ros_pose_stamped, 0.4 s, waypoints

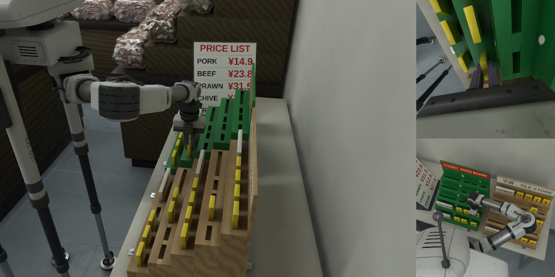R 600 75 116, 1 0 -100, 100 0 1, 11. Base. Camera 761 -900 783, -8 84 -54, 99 11 3
pose: {position: {x: 0.5997, y: 0.0752, z: 0.1162}, orientation: {x: 0.707, y: 0.707, z: 0.001, w: 0.004}}
gripper: {position: 0.0109}
base: {forward: 0.0000, left: 0.0000, turn_left: 0.000}

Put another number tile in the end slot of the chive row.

pose: {position: {x: 0.5997, y: 0.0752, z: 0.1122}, orientation: {x: 0.705, y: 0.709, z: -0.001, w: 0.004}}
gripper: {position: 0.0219}
base: {forward: -0.0004, left: -0.0004, turn_left: -0.001}
